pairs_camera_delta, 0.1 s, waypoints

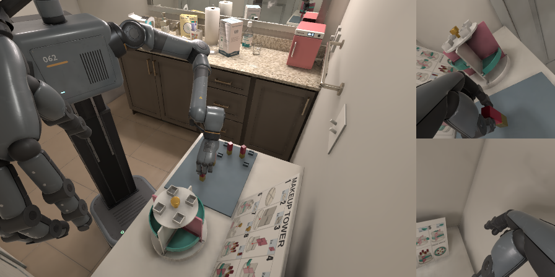R -147 35 239, 12 60 79, 24 76 -61, 96, tips 17 -13 122, 29 106 123, 6 107 125, -18 107 121. L -20 126 863, -4 74 67, 20 -65 73, 6, tips 16 -29 123, 25 -59 125, 6 -44 70, -13 -41 62. Camera 769, 3 -74 -68

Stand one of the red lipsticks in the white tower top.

R: position x=+0 y=+0 z=+0 rotation rx=-0.1 ry=-0.1 rz=-0.1 | L: position x=+0 y=-11 z=-8 rotation rx=+0.0 ry=+0.0 rz=+0.1 grip=-6 thumb thumb_x=+2 thumb_y=-11 thumb_z=-3 index index_x=-1 index_y=+10 index_z=-4 middle middle_x=+0 middle_y=+0 middle_z=-2 ring ring_x=+0 ring_y=+0 ring_z=-2
